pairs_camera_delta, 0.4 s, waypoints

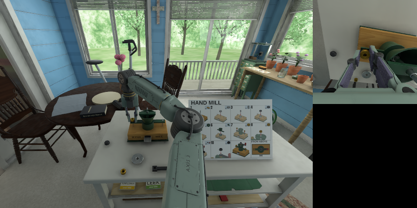R -140 83 714, 0 87 50, 98 -9 16, 24. Base. Camera 551, 0 -87 -50

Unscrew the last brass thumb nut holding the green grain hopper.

position x=+0 y=+0 z=+0 rotation rx=+0.0 ry=-6.5 rz=-3.7 grip=-24 | base forward=+0 left=+0 turn_left=+0.0
